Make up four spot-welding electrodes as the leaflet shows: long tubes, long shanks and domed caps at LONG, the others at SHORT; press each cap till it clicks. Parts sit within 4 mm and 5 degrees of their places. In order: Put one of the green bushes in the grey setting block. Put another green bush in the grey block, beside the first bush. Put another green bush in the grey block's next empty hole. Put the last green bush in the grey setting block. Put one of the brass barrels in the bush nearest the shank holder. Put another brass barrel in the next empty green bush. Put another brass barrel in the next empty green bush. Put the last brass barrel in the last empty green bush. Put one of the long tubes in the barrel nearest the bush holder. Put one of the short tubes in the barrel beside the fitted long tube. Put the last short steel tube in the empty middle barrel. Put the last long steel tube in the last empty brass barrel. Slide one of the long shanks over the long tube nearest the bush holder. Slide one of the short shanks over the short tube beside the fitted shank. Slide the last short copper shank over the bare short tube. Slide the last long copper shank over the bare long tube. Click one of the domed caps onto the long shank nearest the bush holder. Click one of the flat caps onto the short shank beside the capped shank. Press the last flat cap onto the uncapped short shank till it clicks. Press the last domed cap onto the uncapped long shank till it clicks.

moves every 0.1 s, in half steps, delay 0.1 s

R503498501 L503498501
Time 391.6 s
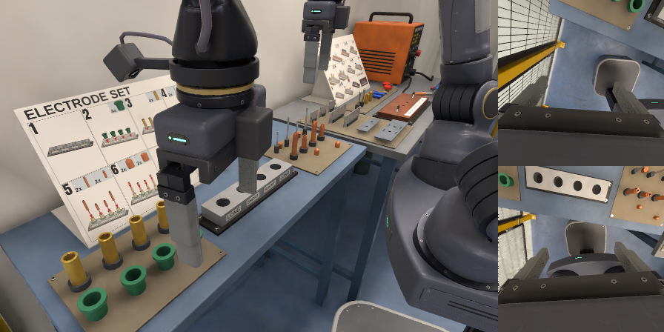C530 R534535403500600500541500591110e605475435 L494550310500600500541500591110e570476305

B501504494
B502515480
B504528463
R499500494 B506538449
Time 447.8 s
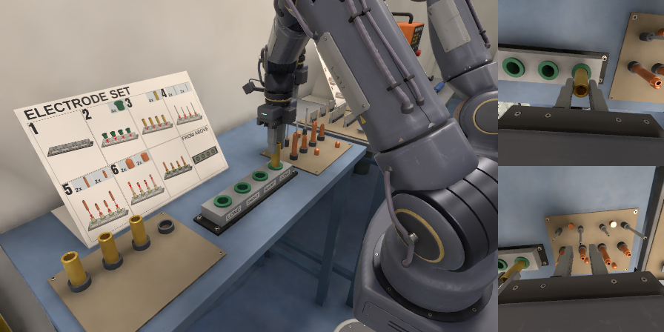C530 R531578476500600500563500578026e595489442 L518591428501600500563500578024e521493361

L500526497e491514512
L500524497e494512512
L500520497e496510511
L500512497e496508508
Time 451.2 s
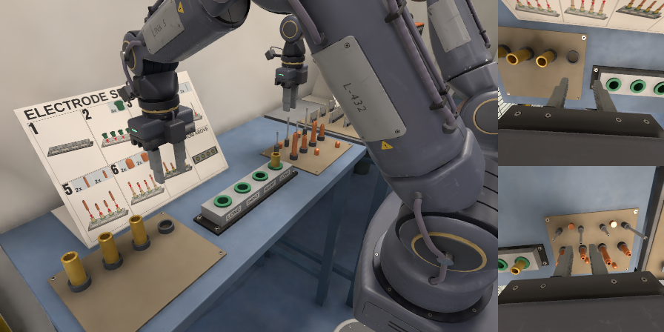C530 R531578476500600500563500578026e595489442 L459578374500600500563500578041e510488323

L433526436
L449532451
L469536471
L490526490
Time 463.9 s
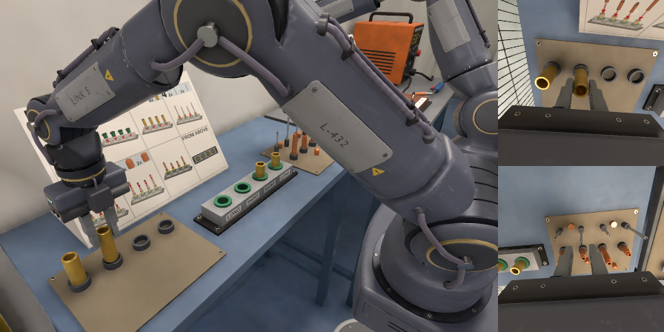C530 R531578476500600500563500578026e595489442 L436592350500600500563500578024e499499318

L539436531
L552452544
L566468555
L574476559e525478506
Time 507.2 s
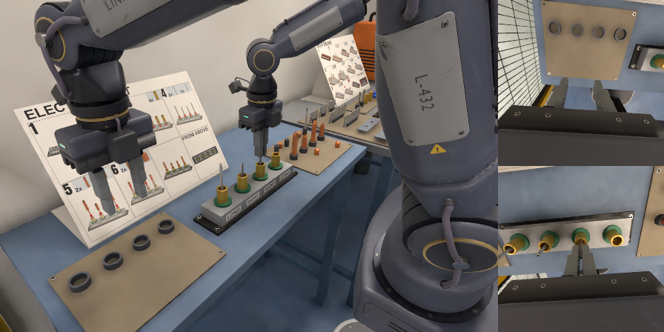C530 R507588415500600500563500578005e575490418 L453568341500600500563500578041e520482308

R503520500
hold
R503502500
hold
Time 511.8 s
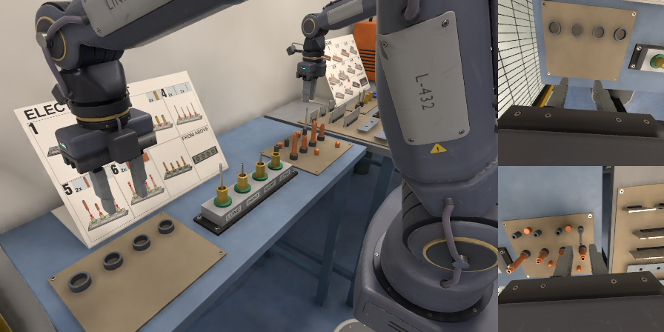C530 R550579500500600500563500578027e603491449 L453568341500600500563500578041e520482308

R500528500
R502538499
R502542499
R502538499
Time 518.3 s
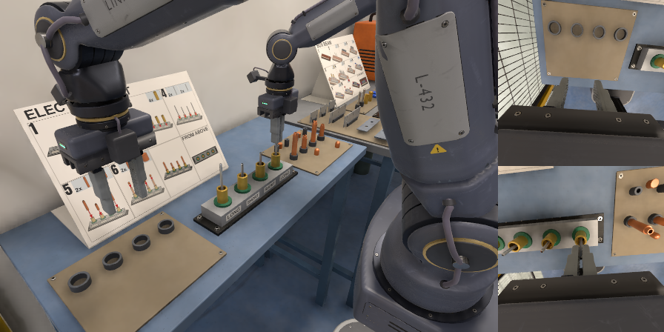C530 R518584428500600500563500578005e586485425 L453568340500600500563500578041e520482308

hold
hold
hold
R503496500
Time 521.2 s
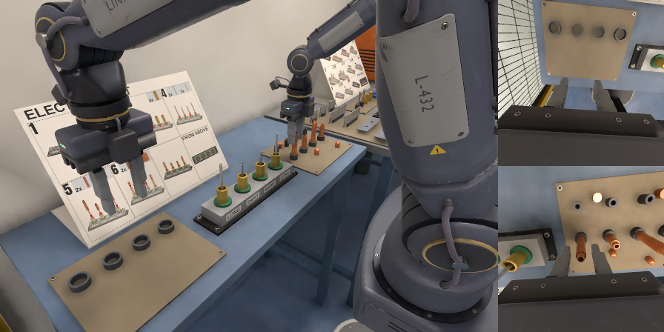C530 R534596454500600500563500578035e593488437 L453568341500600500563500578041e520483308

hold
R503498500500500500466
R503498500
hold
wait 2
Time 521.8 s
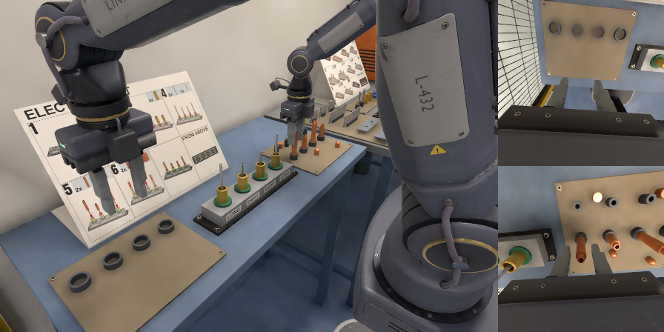C530 R534596454500600500563500578030e593488437 L453568341500600500563500578041e520483308

hold
R502496499
R502478499
R502456499
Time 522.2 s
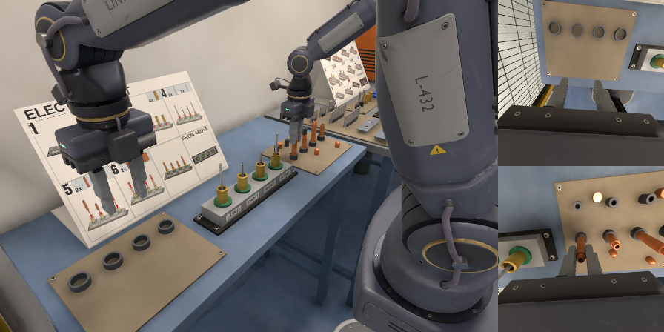C530 R534596454500600500563500578015e593488437 L453568341500600500563500578041e520483308

R502432499
R499416496
R493412488
R486416478
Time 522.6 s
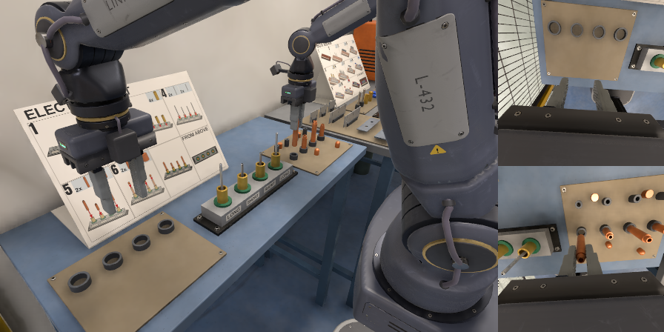C530 R534580454500600500563500578015e600483433 L453568341500600500563500578041e520483308

R477422467
R469432453
R458442439
R450454430
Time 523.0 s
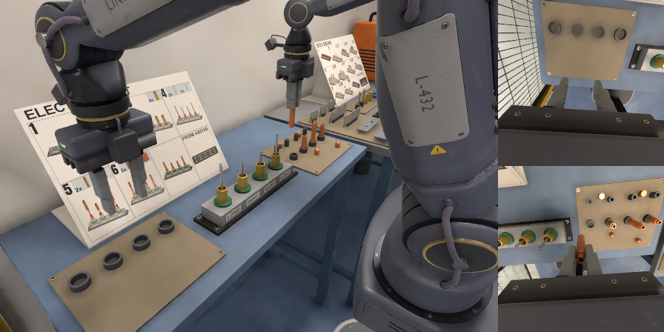C530 R527564445500600500563500578015e599481429 L453568341500600500563500578041e520483308

R443462420
R439470415
R437474412
R437478412
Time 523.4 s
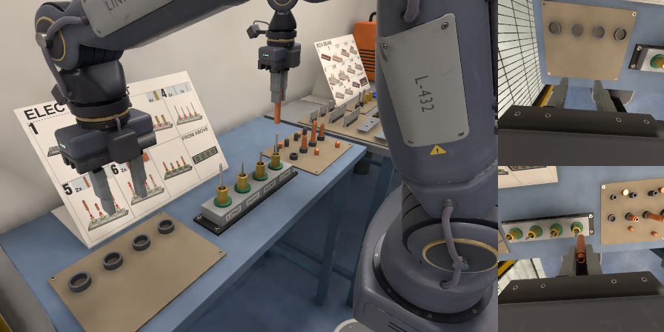C530 R516557430501600500563499578015e592482424 L453568341500600500563500578041e520483308

R438478414
R438478411
R438480411
R439484415
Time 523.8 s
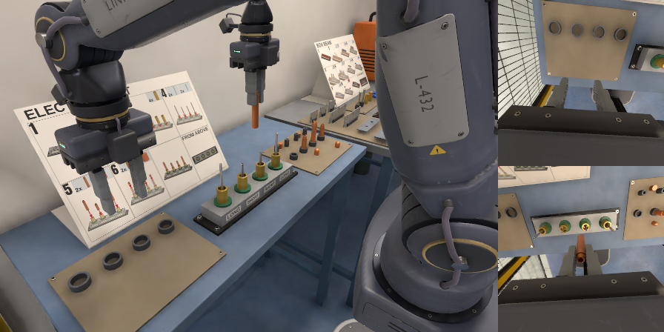C530 R500552408501600500563499578015e576488412 L453568340500600500563500578041e520483308

R438492414
R443506420
R461520444
R481528469
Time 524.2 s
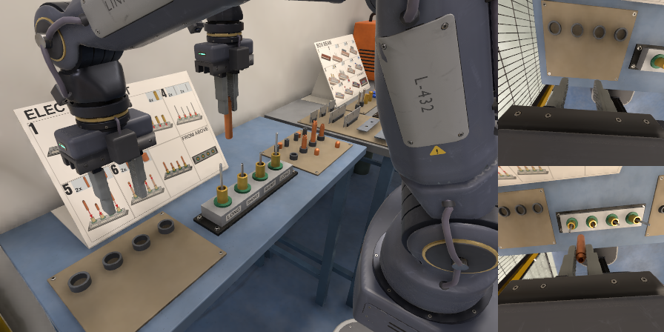C530 R487551392501600500563499578015e565496403 L453568340500600500563500578041e520483308

R495516491
hold
hold
hold
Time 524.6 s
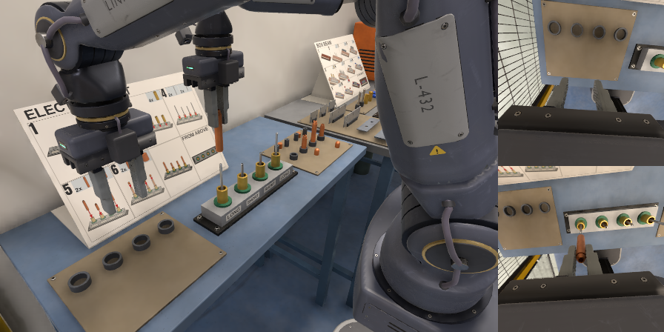C530 R485555387500600500563500578015e562499400 L453568341500600500563500578041e520483308

R503514500
R503530500
R504532502
R504526502
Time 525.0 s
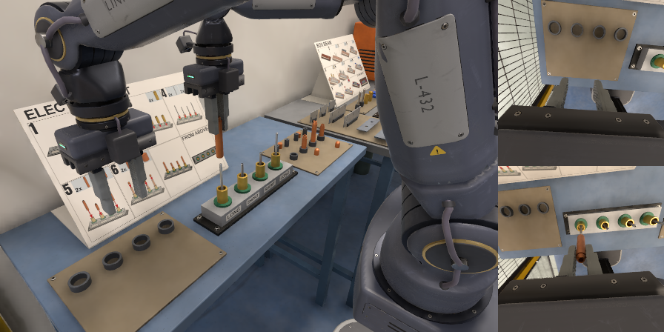C530 R484560387501600500563500578015e562499401 L453568340500600500563500578041e520483308

R503520500
R503518500
R504526499
R504536499
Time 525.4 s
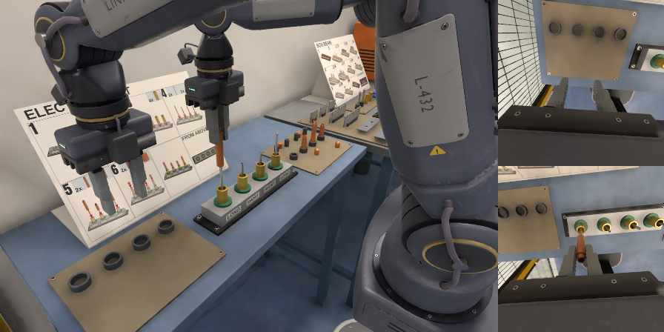C530 R485566387500600500563500578015e562500401 L453568340500600500563500578041e520483308

R503544500
R503548500
R503540500
R504530502
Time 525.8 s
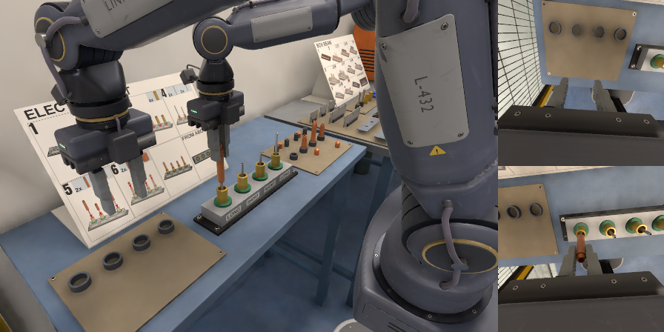C530 R484576387500600500563500578015e560502402 L453568340500600500563500578041e520483308

R504526502
R503522500
R503520500
R503520500
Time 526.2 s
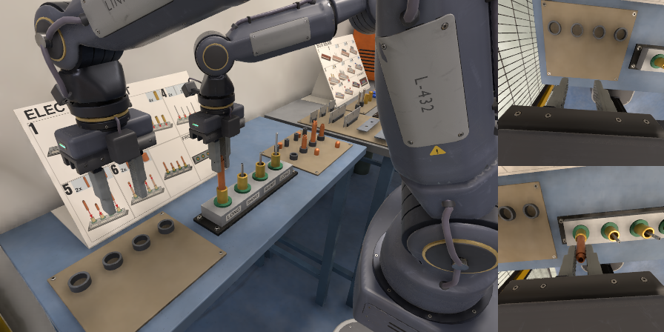C530 R485581387500600500563500578015e559503402 L453568340500600500563500578041e520483308

R503512500
hold
hold
R503500500500500500519
hold
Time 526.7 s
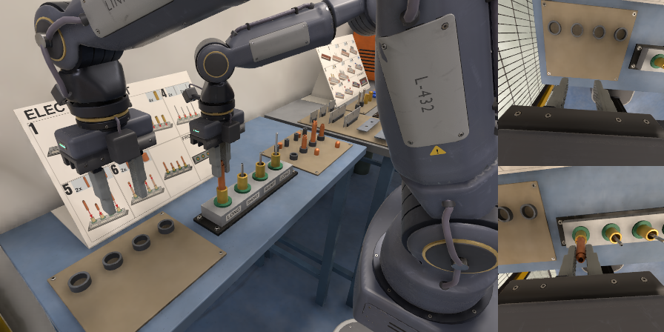C530 R485583387500600500563500578015e559503402 L453568340500600500563500578041e520483308

hold
hold
hold
hold
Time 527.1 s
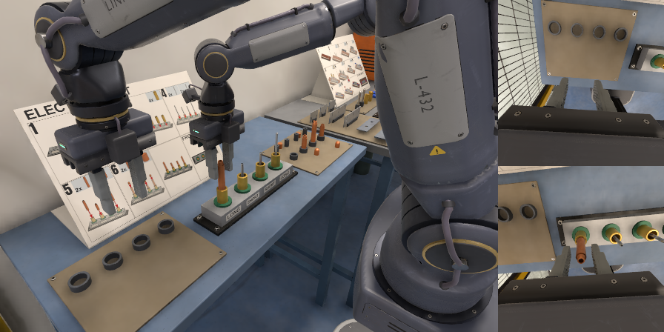C530 R485583388501600500563500578034e559503402 L453568340500600500563500578041e520483308

R503488500
R503470500
R504446502
R507428502
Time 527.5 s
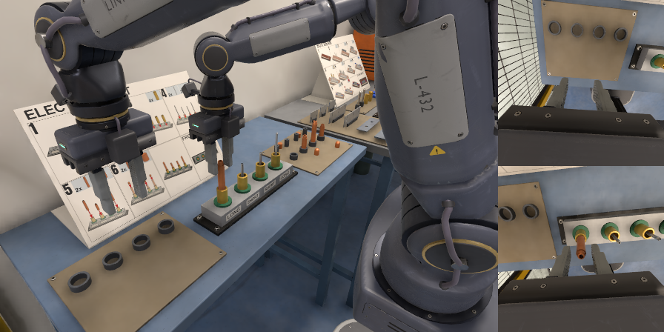C530 R485579388501600500563500578034e559503402 L453568340500600500563500578041e520483308

R516428518
R535444541
R549468563
R558486574
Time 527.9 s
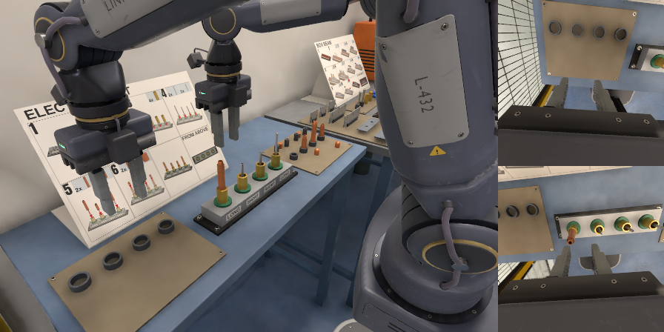C530 R489566394500600500563500578034e565497405 L453568340500600500563500578041e520483308

R561500579
R564510582
R565514581
R566516585
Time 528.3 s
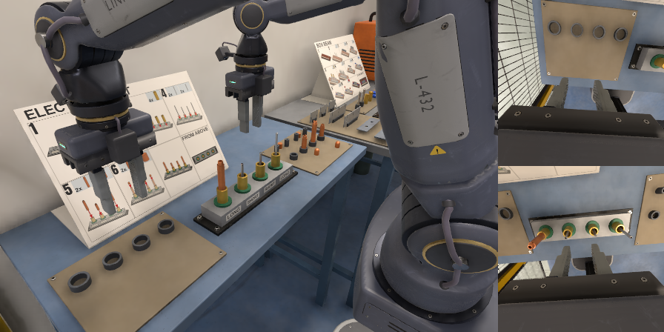C530 R502567411500600500563500578034e577488415 L453568340500600500563500578041e520483308

R565518584
R565518584
R564516582
R565516584
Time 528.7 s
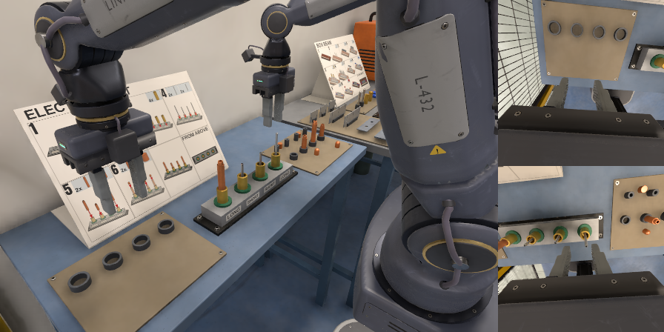C530 R518572432500600500563500578034e591483426 L453568340500600500563500578041e520483308

R564516582
R564518582
R565522581
R563528581
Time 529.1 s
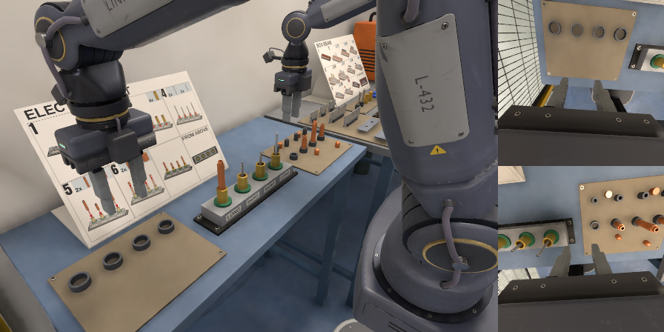C530 R532576450500600500563500578034e600482432 L453568341500600500563500578041e520483308

R559538576
R553552568
R538554549501500502500
R522548526
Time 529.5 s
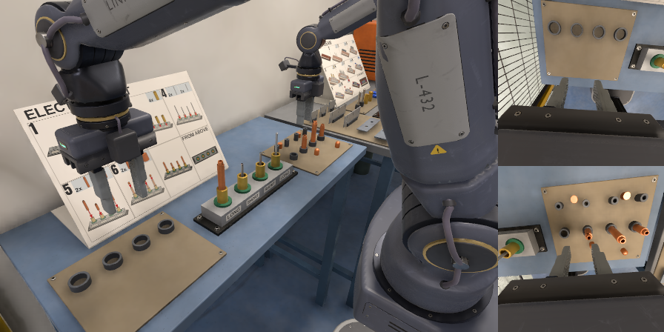C530 R542585464500600500563500578034e602484437 L453568341500600500563500578041e520483308

R510532510
hold
hold
R502498499
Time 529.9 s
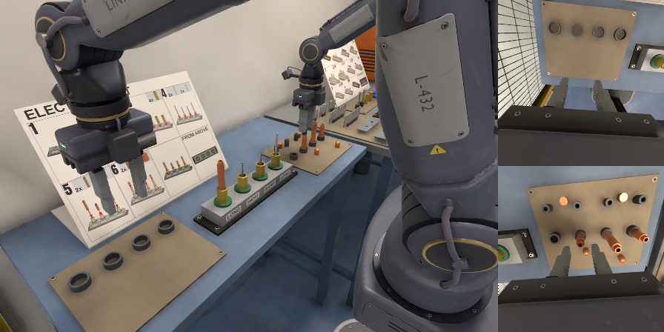C530 R544591466500600500563500578034e601486440 L453568341500600500563500578041e520483308

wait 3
R502498499
hold
hold
R500514497
R500530497
R502538499
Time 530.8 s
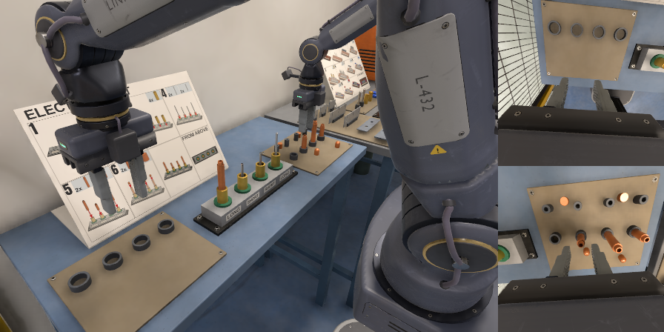C530 R543593466500600500563500578034e599487440 L453568341500600500563500578041e520483308

R503542500
R504540499
R502530499
R502516499
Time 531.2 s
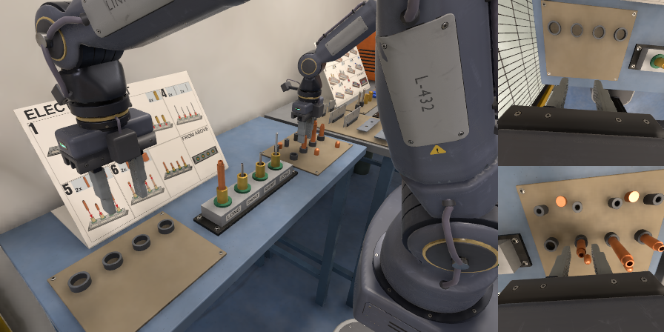C530 R544602466500600500563500578034e595490443 L453568341500600500563500578041e520483308

R502504499
hold
R502498499500500500466
hold
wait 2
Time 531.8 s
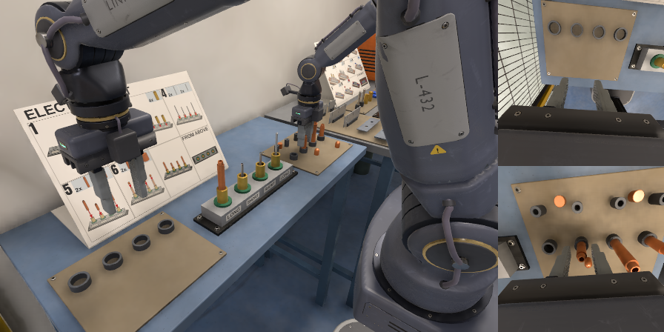C530 R544603466500600500563500578034e595490443 L453568341500600500563500578041e520483308

hold
hold
R502496499
R502480499
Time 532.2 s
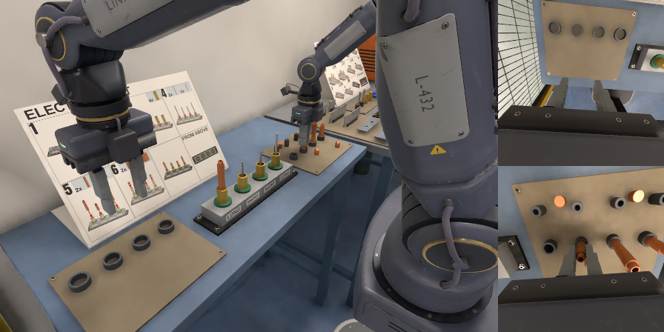C530 R544603466500600500563500578015e595490443 L453568341500600500563500578041e520483308

R502458499
R500434497
R498418494
R488416481
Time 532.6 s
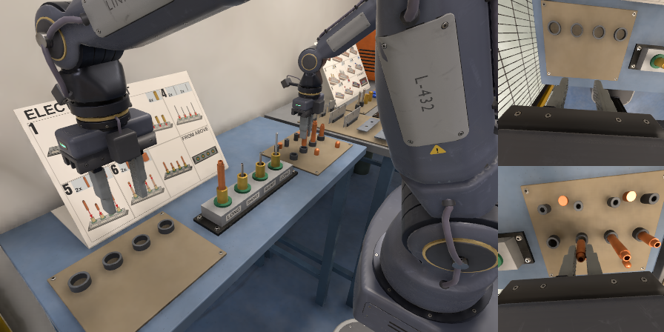C530 R543593466500600500563500578015e601485439 L453568341500600500563500578041e520483308

R478420469
R468432456
R460442445
R452450431
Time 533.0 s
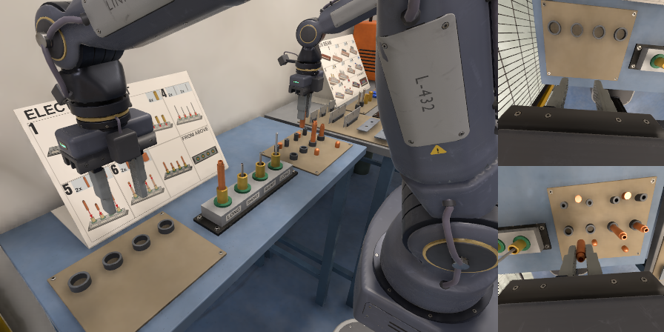C530 R537576458500600500563500578015e603482433 L453568341500600500563500578041e520483308

R447456422
R443460417
R439466415
R441470417
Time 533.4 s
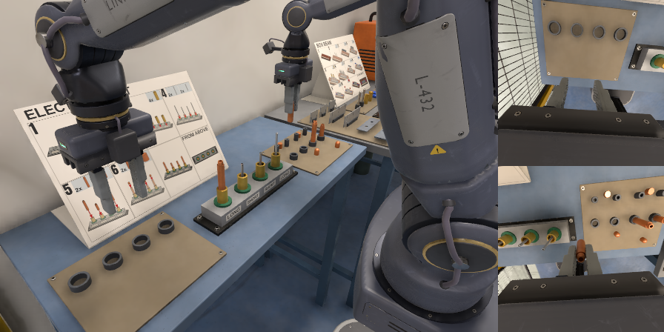C530 R526568443500600500563500578015e598481429 L453568341500600500563500578041e520483308

R439468415
R441468417
R441470414
R440478413
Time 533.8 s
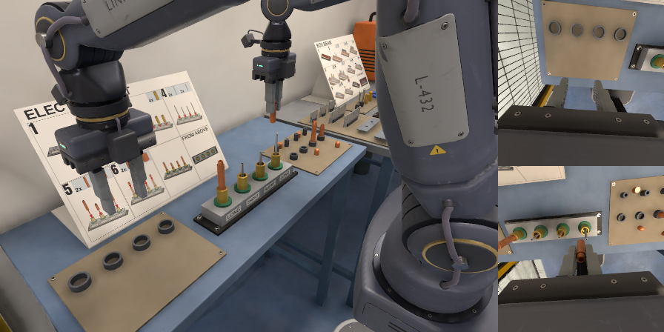C530 R511560422500600500563500578015e586484419 L453568341500600500563500578041e520483308

R439492415
R444520422
R455544436
R475552461
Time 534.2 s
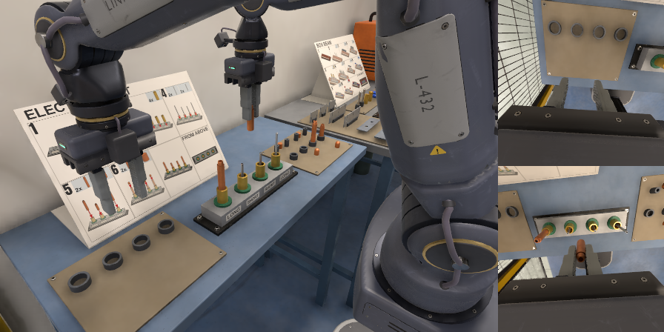C530 R498562404501600500563499578015e573490411 L453568340500600500563500578041e520483308

R492544486
R502524499
hold
hold
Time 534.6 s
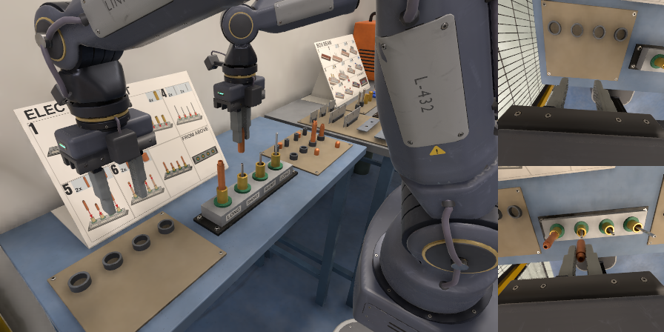C530 R495570401500600500563500578015e571492410 L453568341500600500563500578041e520483308

R503498500
R503502500
R503512500
R506524501
R506528501
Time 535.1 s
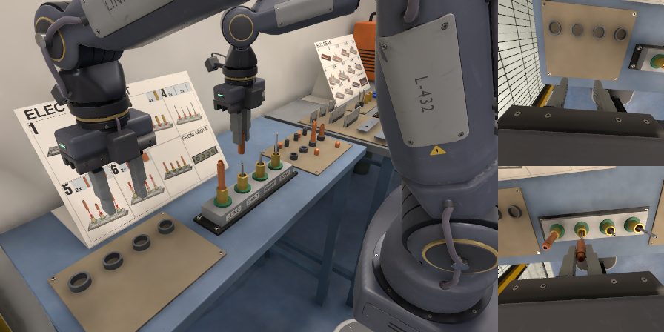C530 R495572401500600500563500578015e570492410 L453568340500600500563500578041e520483308

R504526502e493508511
R504522502
R503518500
R503522500
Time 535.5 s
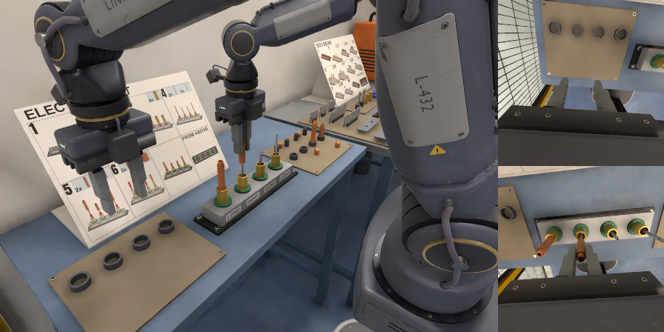C530 R496577401500600500563500578015e569493412 L453568341500600500563500578041e520483308

R503530500
R503532500
R503526500
R503520500
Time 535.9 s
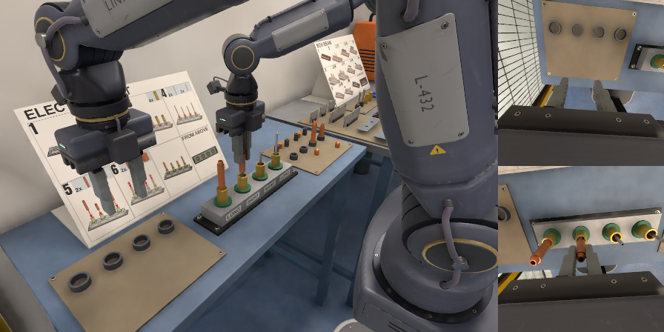C530 R496584401500600500563500578015e567495412 L453568340500600500563500578041e520483308

R503520500
R503522500
R503520500
R503510500
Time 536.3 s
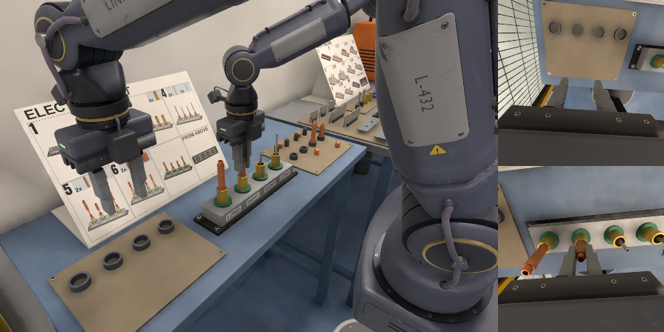C530 R496590401500600500563500578015e566497412 L453568340500600500563500578041e520483308

hold
hold
R503500500500500500519
hold
hold
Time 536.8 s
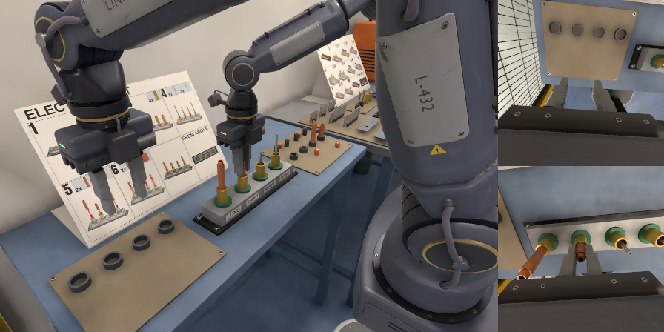C530 R496590401500600500563500578015e565497412 L453568340500600500563500578041e520483308

hold
hold
hold
R503488498
R503470500
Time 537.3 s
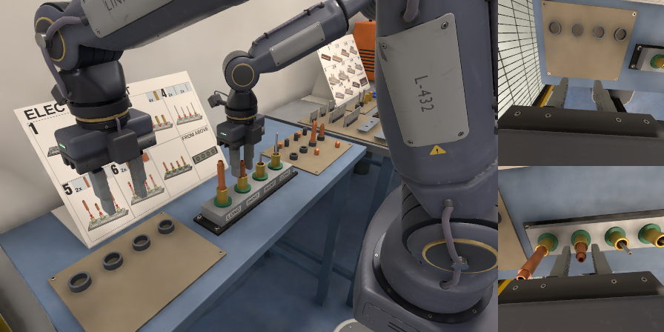C530 R496591401500600500563500578034e565497412 L453568340500600500563500578041e520483308

R504446502
R505426504
R516424518
R532440538
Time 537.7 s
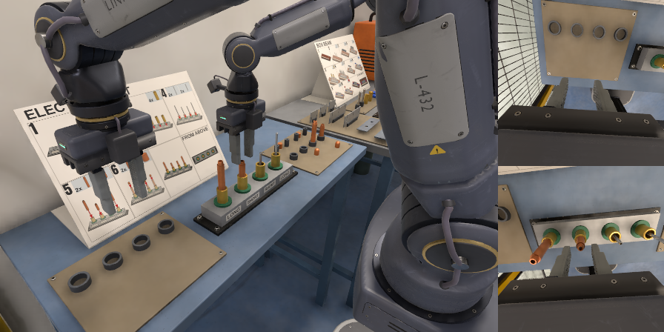C530 R496578402500600500563500578034e571492412 L453568340500600500563500578041e520483308

R545458558
R555476571
R561490579
R567500582
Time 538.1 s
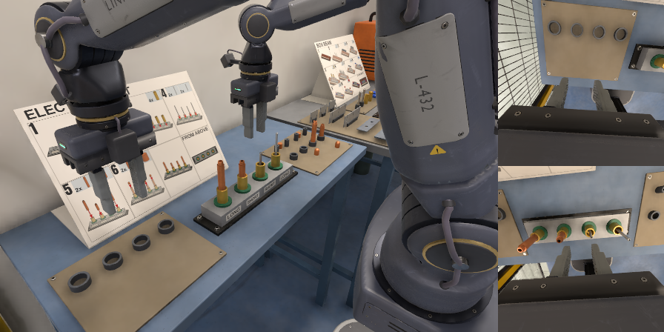C530 R506570415500600500563500578034e582486420 L453568341500600500563500578041e520483308

R567504587
R566506585
R567508587
R567508582
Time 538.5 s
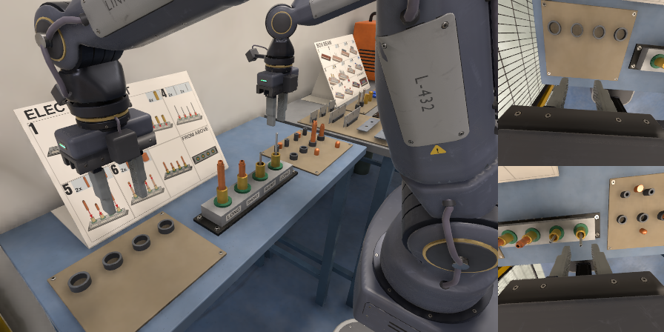C530 R519571432500600500563500578034e592483426 L453568340500600500563500578041e520483308

R566508585
R566508585
R568508584
R569508586
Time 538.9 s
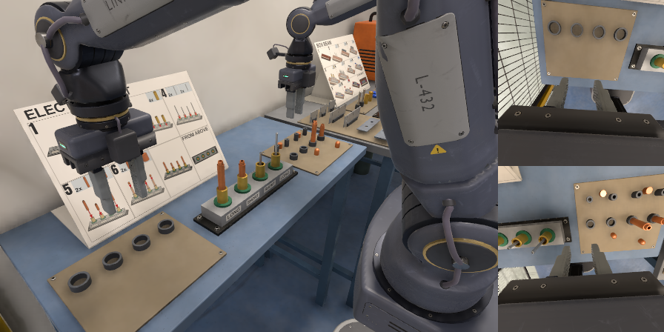C530 R533573450500600500563500578034e602481432 L453568341500600500563500578041e520483308

R566508585
R566510585
R564514582
R564520582
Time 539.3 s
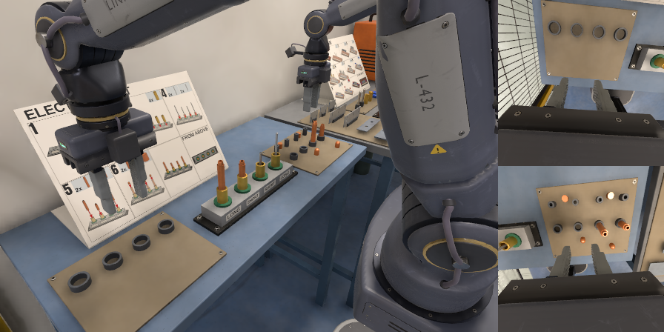C530 R547575469500600500563500578034e610482437 L453568341500600500563500578041e520483308

R559534576
R553552565
R538558546
R518550524
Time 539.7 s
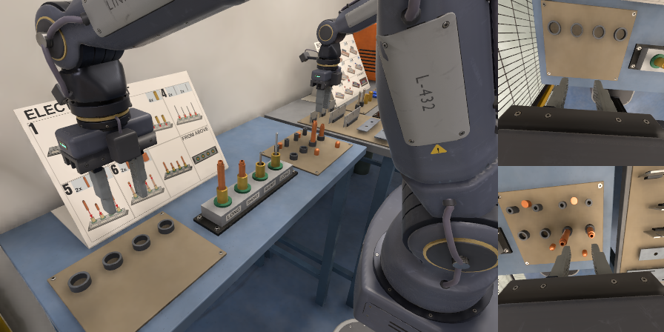C530 R560583486500600500563500578034e612485443 L454568341500600500563500578041e520483308

R508534507
hold
R502500499
hold
